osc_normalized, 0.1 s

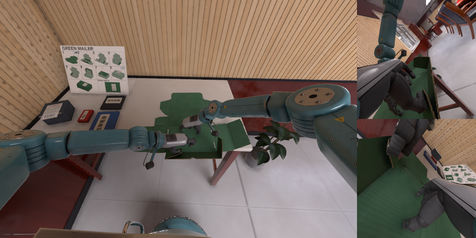R 551 -34 796, 14 -1 -99, 12 99 1, 50, tips 13 2 124, 15 90 125, 6 43 72. L 425 -13 840, 14 -37 -92, -30 87 -39, 25, tips 16 -19 106, 16 -75 107, 6 -43 74. Base. Head 3 49. Camera 143 4 1359, 66 3 -75, 5 -100 0

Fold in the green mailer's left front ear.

[0.000, 0.000, 0.000, 0.000, 0.000, 0.000, -0.04, 0.000, 0.000, 0.000, 0.000, 0.000, 0.000, 0.000, 0.000, 0.000, -0.032, 0.008, 0.033, 0.067, -0.016, -0.058, 0.47, 0.000, 0.000, 0.000, 0.000, 0.000, 0.000, 0.000, 0.000, 0.000, 0.000, 0.000, 0.000, 0.000, 0.000]
